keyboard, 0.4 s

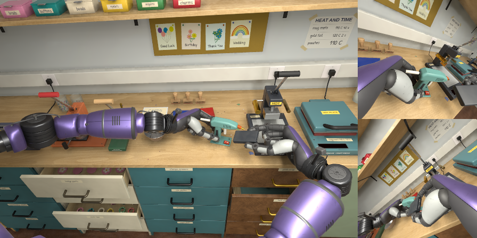R 257 748 719, -91 20 37, 38 1 92, 31, tips 15 42 216, 27 120 219, 11 79 110, -18 75 98, -39 73 89. L 126 853 851, 79 55 -26, -25 -8 -96, 23, tips 23 -56 217, 41 -104 219, 11 -107 219, -18 -75 98, -39 -73 89. Camera 895, -5 66 75, 100 7 0

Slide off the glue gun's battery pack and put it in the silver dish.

R> x15 L> f7 x15
